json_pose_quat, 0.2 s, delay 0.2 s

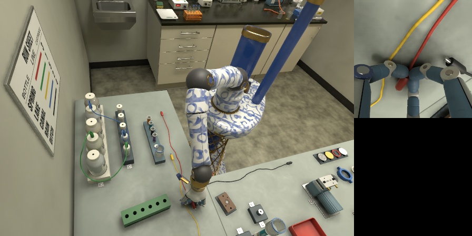R 555 50 803, 2 8 -100, -74 67 3, 2, tips 0 -16 133, 4 -1 134, -6 4 134. Base. Camera 920 17 1706, -64 -20 -74, -43 89 13
{"arm": {"position": [0.555, 0.050, 0.803], "rotation": [0.026, -0.406, 0.913, 0.030], "gripper": 0.002, "thumb": [0.000, -0.016, 0.133], "index": [0.004, -0.001, 0.134], "middle": [-0.006, 0.004, 0.134]}, "base": [0.000, 0.000, 0.000]}

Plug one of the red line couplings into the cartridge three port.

{"arm": {"position": [0.555, 0.050, 0.835], "gripper": 0.000, "thumb": [0.000, -0.013, 0.131], "index": [-0.003, -0.002, 0.129], "middle": [0.000, 0.000, 0.129]}}
